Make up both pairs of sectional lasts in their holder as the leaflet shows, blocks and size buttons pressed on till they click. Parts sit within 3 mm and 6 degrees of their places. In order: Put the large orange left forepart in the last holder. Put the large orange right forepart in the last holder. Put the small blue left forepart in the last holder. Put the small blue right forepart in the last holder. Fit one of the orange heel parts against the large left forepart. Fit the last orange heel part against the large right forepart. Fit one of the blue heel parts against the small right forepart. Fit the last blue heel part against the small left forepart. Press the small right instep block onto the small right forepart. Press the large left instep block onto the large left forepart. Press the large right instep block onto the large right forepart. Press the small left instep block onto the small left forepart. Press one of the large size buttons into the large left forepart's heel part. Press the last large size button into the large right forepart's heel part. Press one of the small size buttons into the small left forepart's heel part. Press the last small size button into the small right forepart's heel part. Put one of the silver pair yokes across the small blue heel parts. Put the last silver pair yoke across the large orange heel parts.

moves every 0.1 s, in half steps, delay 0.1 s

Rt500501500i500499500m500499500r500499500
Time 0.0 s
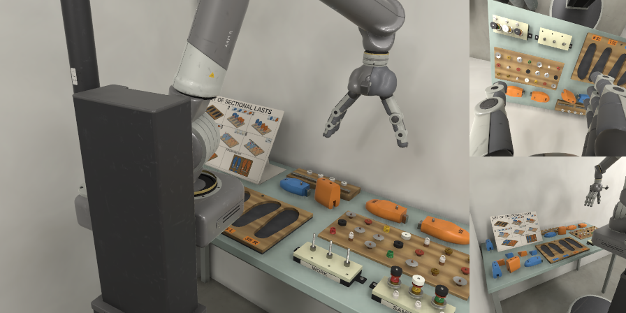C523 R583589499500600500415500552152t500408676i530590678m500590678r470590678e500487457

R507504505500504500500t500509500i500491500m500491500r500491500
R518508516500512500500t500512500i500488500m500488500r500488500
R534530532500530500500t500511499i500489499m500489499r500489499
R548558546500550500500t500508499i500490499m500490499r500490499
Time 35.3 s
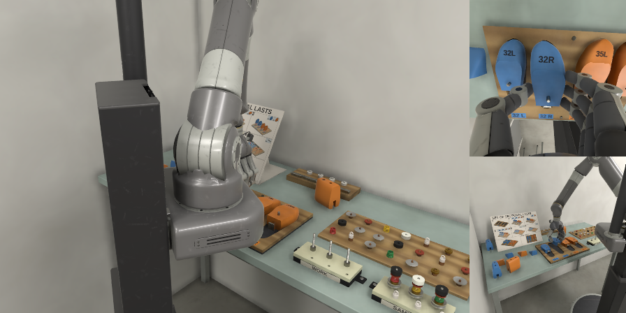C523 R498657566500600500574500433054t500461675i530538678m500539678r470537678e499507508

hold
R500522500502500498500
R500544500
R500546500
R502536500
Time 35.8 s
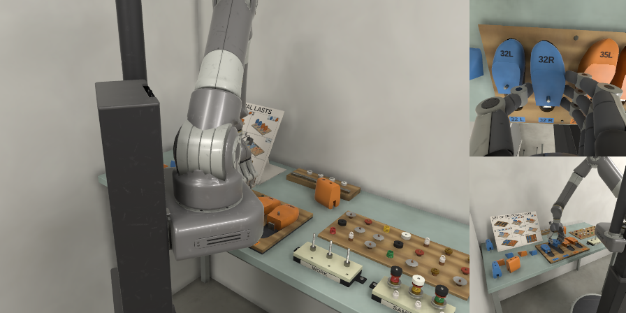C523 R498663566500600500574500433054t500461675i530538678m500539678r470537678e499512513

R500524498
R500516500t500534488i500480495m500479495r500481495
R500510502t500512498i500493499m500493499r500494499
R500506500t500501500i500499500m500499500r500499500
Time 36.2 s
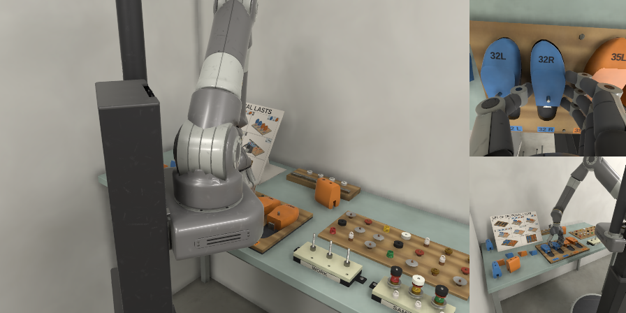C523 R498669566501600500574500433054t500461675i530539678m500539678r470537678e499514516

Rt500501500i500499500m500499500r500499500
Ri500499500m500499500r500499500
Rt500501500i500499500m500499500r500500501
Rt500507500i500496500m500496500r500497500
Rt500507499m500496499
R500500500t500502500i500499500m500499500r500499500
R500494500t500499500i500501500m500501500r500501500
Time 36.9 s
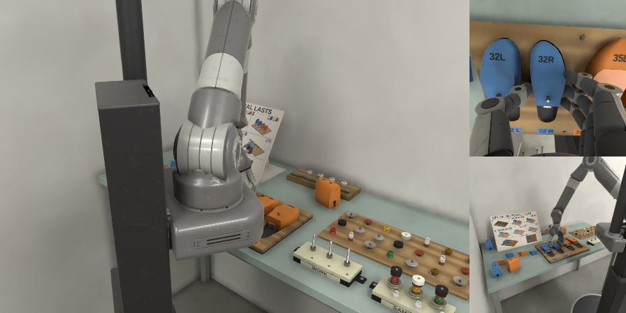C523 R498669566501600501574500433057t500459676i530539678m500540678r470538678e498514516

R498470500t500497500i500503500m500502500r500502500
R491442504502498500500t500500499i500500499m500500499r500500499
R466426518502482500500t500499500i500501500m500501500r500501500
R437426533498466500500r500502500
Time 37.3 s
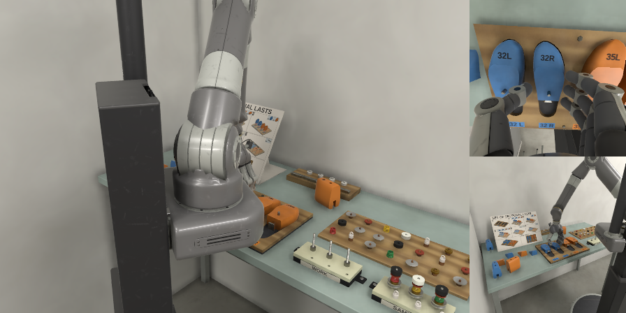C523 R496660567500600502576501435060t500458675i530541678m500541678r470539678e497508510

R413450549498450500500
R399478558498438500500
R393494559498432500500t500499500m500499500e481532537
R391496561500432500500
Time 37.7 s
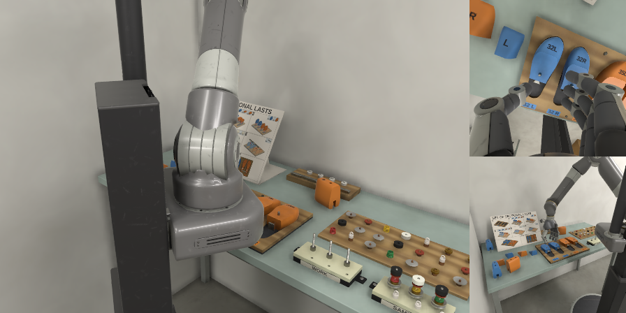C523 R477651579500600501596500471061t500457676i530542678m500542678r470541678e491511513

R393496559500434502500
R393496559500434502500
R395496561500432500500
R393496559502432500500
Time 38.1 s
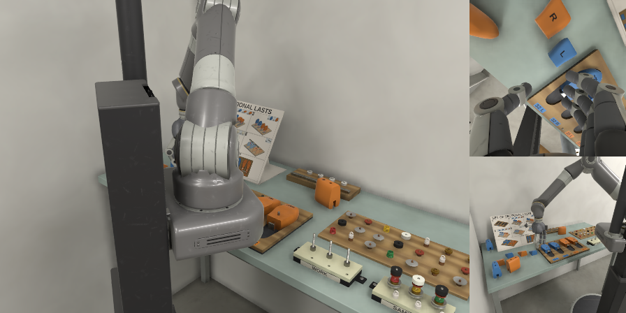C523 R452650592500600500597500523061t500457675i530542678m500541678r470541678e484521523

R393496559502434500500
R393496559500434500500
R393498559500432500500
R397498558502436502500
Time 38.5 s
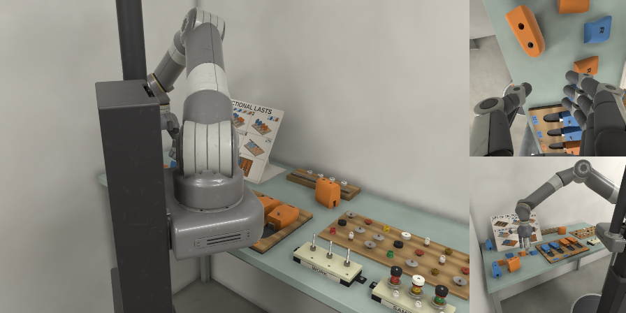C523 R428649605500600499573500569061t500457675i530542678m500541678r470541678e472537532

R418496547502450502500
R441498533502468500500
R468504518502484500500
R488508508
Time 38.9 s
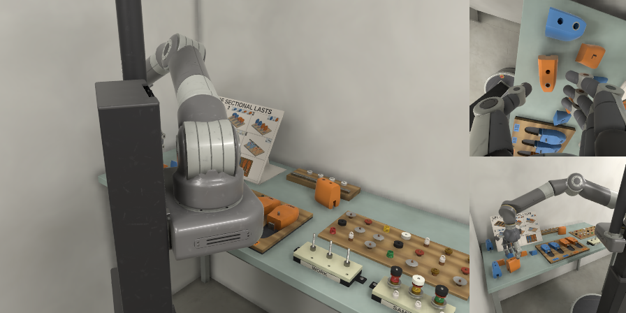C523 R412649614500600499546501589061t500457675i530542678m500541678r470541678e461550535

hold
hold
R500500498
hold
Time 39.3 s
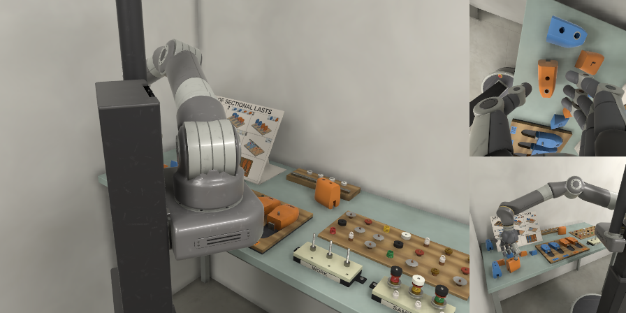C523 R411650615500600500545500589061t500457675i530542678m500541678r470541678e461550535

hold
hold
hold
R500524500
R500550500
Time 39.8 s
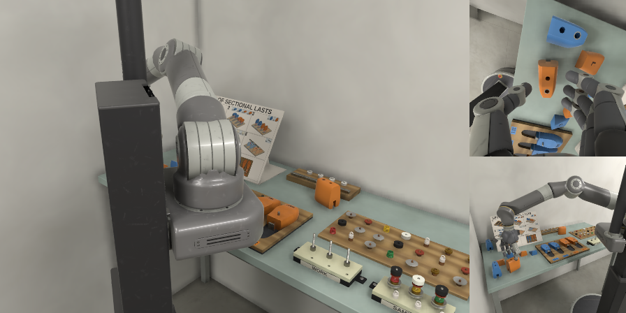C523 R411650615500600500545500589061t500457675i530542678m500541678r470541678e461551536

R500560500
R500552500t500504500i500496500m500496500r500496500
R500538498i500495500m500495500r500495500
R500522498t500505500i500495500m500495500r500495500
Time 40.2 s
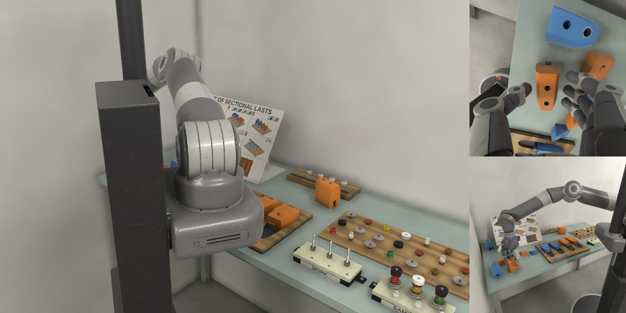C523 R411663615500600499545501589058t500458676i530540678m500539678r470539678e460558537

R500510498t500505500i500495500m500496500r500496500
Rt500502500i500499500m500499500r500499500
Rt500506499i500497499m500497499r500497499
Rt500510498i500495499m500495499r500495499
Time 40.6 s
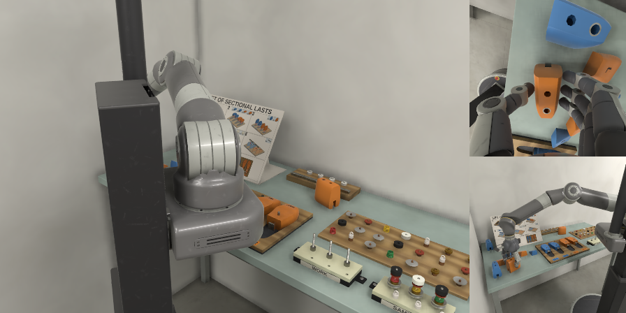C523 R411665615500600500545500589050t500462676i530536678m500536678r470535678e460558537

Rt500513497i500492499m500492499r500493499
Ri500492499m500493499
Rt500512497i500490498m500492498r500495499
Rm500492498r500495499
hold
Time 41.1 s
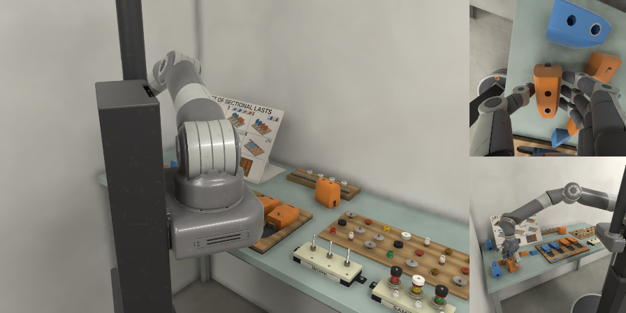C523 R411665615500600500545500589044t500465675i530534678m500533678r470530677e460558537

Rt500513497
hold
hold
R500498500
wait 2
R503468496
R510436492500502500500
R529414475502512500500e539416485
